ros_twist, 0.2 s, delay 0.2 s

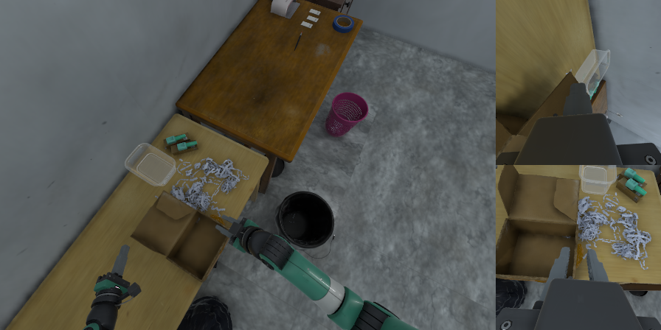R 359 17 957, 56 40 -72, 59 -81 0, 25. L 417 342 910, 82 -20 -53, 57 21 80, 0. Base. Head -24 69. Camera 251 -23 1681, 33 -15 -93, -41 -91 0

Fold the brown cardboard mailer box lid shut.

right_twist: {linear: {x: 0.000, y: 0.000, z: -0.090}, angular: {x: 0.00, y: 0.00, z: 0.00}}
right_gripper: {position: 0.025}
left_twist: {linear: {x: -0.001, y: -0.001, z: -0.089}, angular: {x: 0.00, y: 0.00, z: 0.00}}
left_gripper: {position: 0.000}
cmd_vel: {linear: {x: 0.000, y: 0.000}, angular: {z: 0.00}}
head: {pan: 0.00, tilt: 0.00}
